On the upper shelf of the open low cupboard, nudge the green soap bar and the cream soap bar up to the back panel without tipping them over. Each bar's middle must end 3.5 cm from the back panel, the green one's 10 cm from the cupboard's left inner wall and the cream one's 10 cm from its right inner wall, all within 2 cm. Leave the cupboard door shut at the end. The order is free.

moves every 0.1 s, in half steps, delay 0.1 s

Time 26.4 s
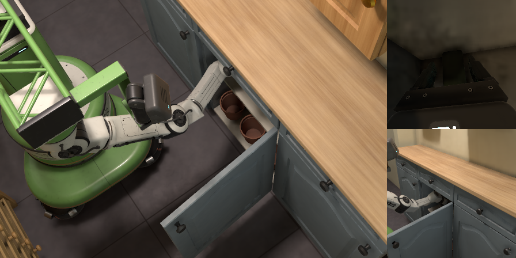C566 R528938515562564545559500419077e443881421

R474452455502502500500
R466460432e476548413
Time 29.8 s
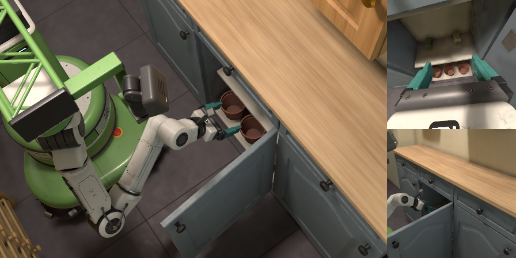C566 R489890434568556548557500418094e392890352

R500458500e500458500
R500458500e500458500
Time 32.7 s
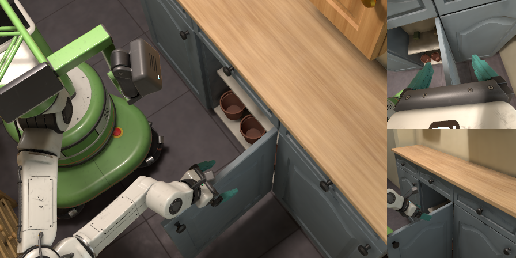C566 R487861368557568545559504419094e386788299

R555506480495498512500
R553520499496498509500
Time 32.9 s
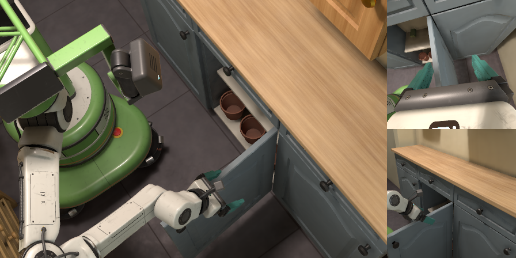C566 R492861364554571545559505420094e395780300

R543536506498500507500
R523552502
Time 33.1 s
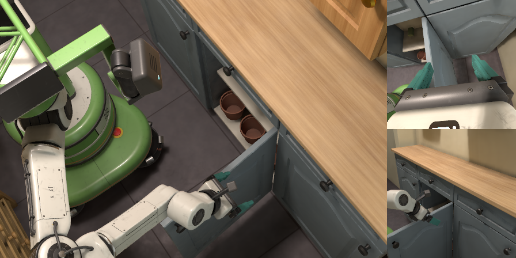C566 R497864364551574544560506420094e402780301

R510560498
R503560497
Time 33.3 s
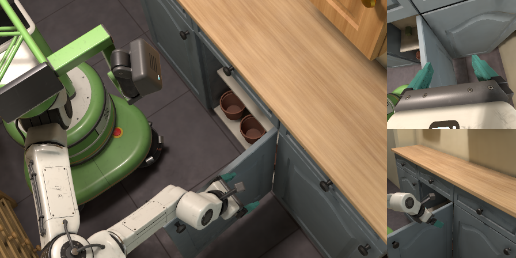C566 R499870364551574544559507420094e404786302

R503550497
R501530498
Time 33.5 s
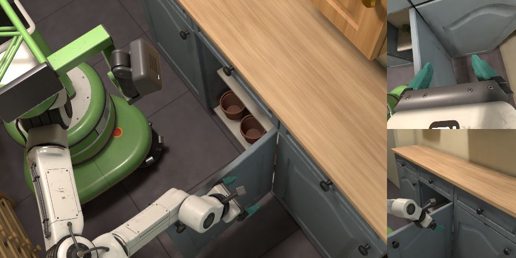C566 R500876364551574544559507420094e405790302

hold
hold
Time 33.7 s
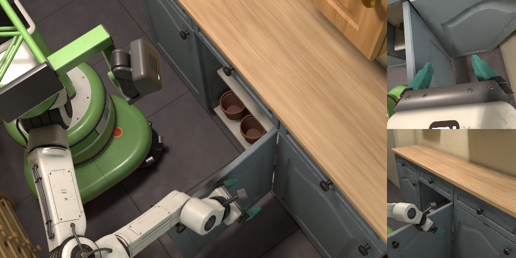C566 R500879363551574544559507420094e405792303

hold
hold
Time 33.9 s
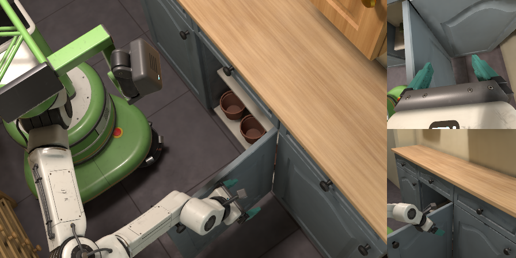C566 R500878363551574544559507420094e405792303

hold
R500496500
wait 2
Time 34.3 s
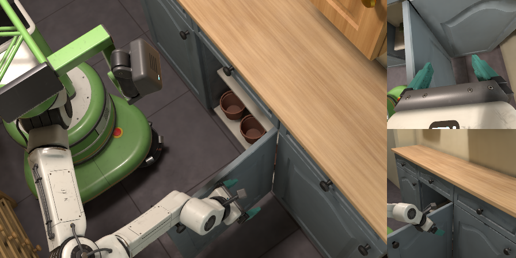C566 R500878363551574544559507420094e405791302

hold
R489500513e483520498
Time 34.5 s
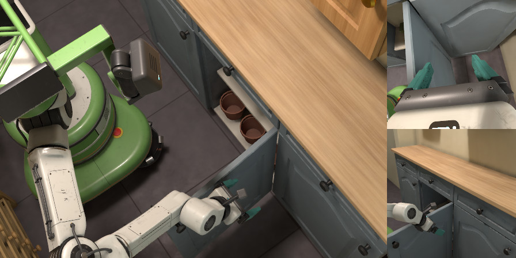C566 R500878363551574544559507420094e405791302

R477502524500498500500e475534498
R467504533500494498500e475528498
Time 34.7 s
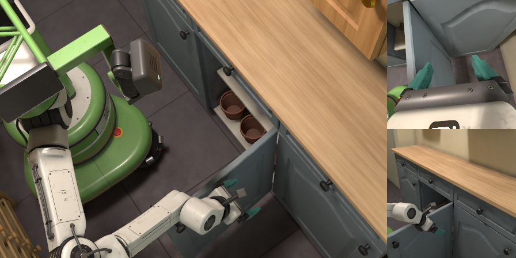C566 R498878365551574544559507420094e402795302

R458504539500488498500e479514497
R443506553501482498500
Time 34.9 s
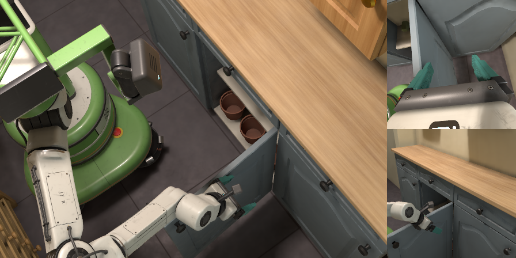C566 R495878368550574545562506421094e400797302

R437504561503478495500
R437504569503478495500
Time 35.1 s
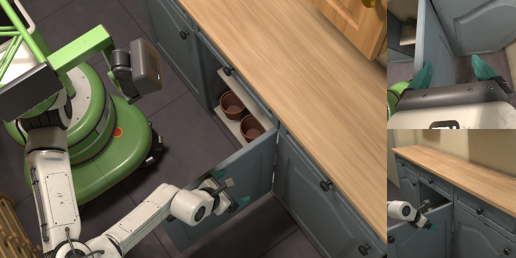C566 R489879374548573549567505426094e397798302

R442502572503482495500
R449502577503486497500e475554508
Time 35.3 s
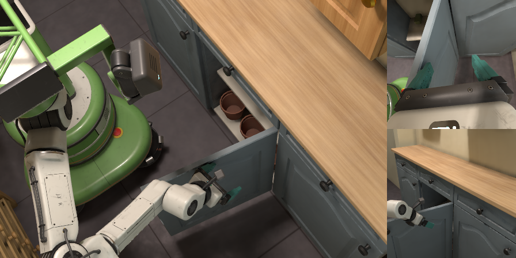C566 R482880382545572553573505432094e395802302

R456502579503490497500e483560513
R461502582503494497500e494560518
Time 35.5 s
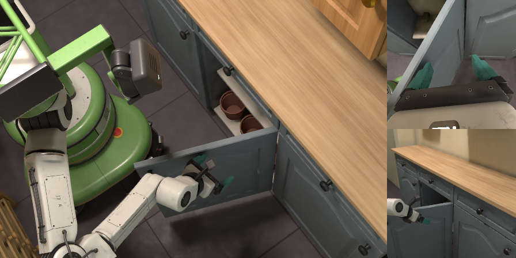C566 R477880390544570556576505435094e393809304

R466502585503498497500e496568524
R472500585503500497500e492582533
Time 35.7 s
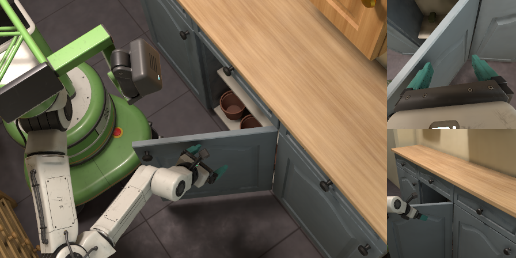C566 R473880399544569557577504436094e392816306

R478500586503502495500
R483500587503504495500
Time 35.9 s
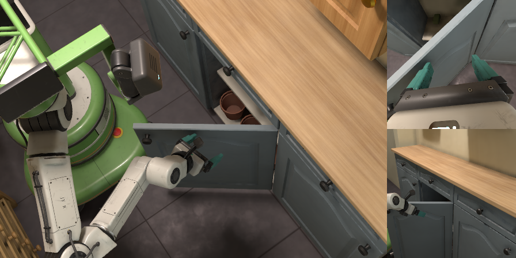C566 R470880408545568558577504436094e391826311

R487502588503506497500
R491500589503508497500e523576558
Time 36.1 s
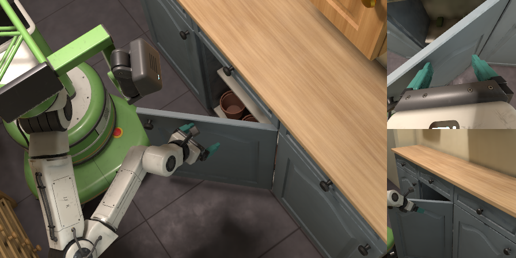C566 R469880417547567558576503435094e391835317

R495500588501510498500
R499500585501512498500
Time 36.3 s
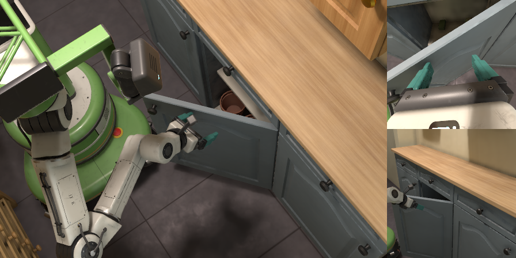C566 R468880426550566557573503432094e395843323

R502500580501512498500
R505500571501512496500
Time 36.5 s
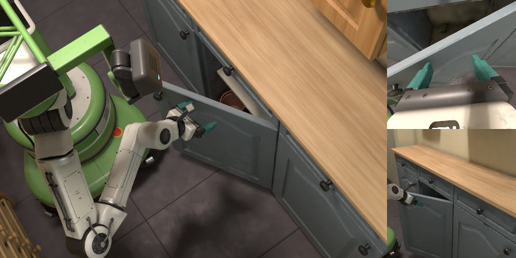C566 R468880435553565555570503429094e396851332

R508500564501512496500e502558580
R508500558501510498500e499552577
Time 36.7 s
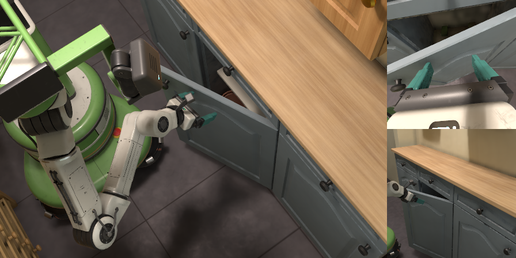C566 R469880443556564553567502426094e397857340

R511498553501510498500e503542569
R512500548501510498500e515528558
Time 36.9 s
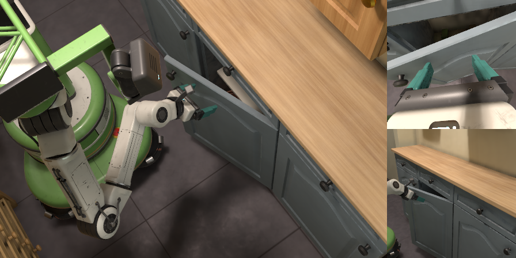C566 R470880449558563551565502424094e397862348

R511500545501510498500e522518548
R512500538502510500500e516518546
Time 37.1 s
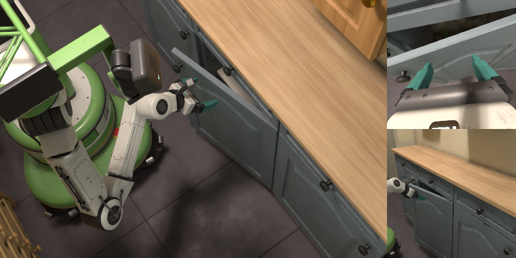C566 R471880454561563549562502421094e400864353

R512498532502508500500e504520549
R511498528500508498500
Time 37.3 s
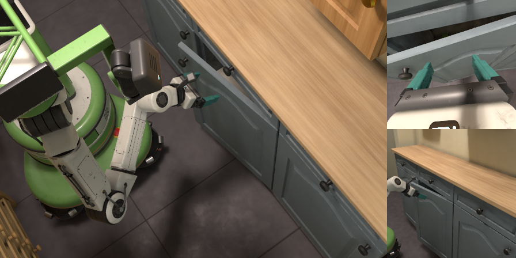C566 R473881458562562547559502419094e400866358

R511500528500508498500
R513500526500508498500
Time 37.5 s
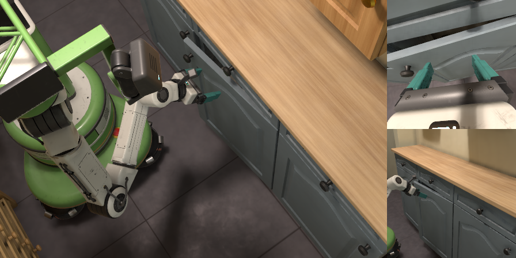C566 R474880461564562545556502417094e400868364

R510500522501506498500
R508500516
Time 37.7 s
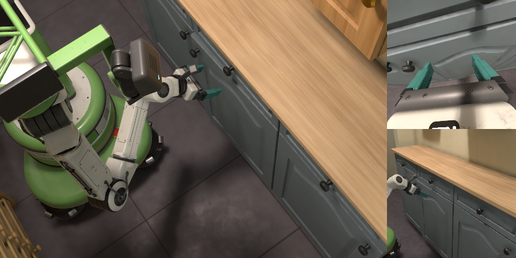C566 R475881463566562543554501416094e399870368

R508500515500504500500
R508498515500506500500
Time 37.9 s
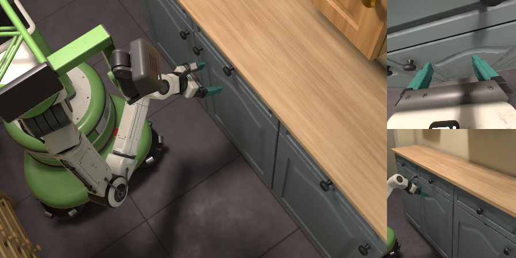C566 R476881465566561543553502415094e398871371

R506498515
R507498513500504498500
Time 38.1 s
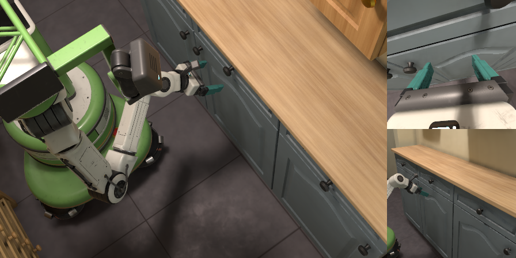C566 R477880467567561541551502414094e398871374

R507500513500504498500
R508500515500504500500
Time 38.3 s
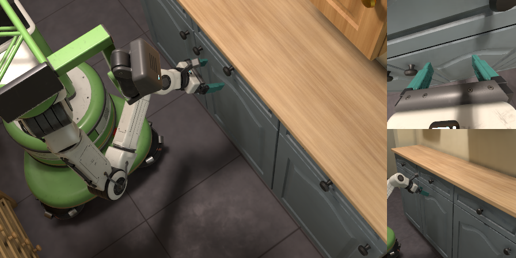C566 R477881468568561540550501413094e397872377

R507500513500504500500
R507498513502504500500
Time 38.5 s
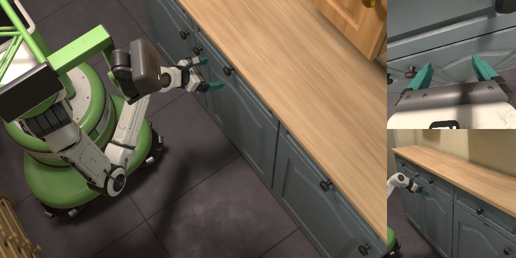C566 R478881470569561539549501413094e396873380

R507498513
R504500507500502498500e485504524
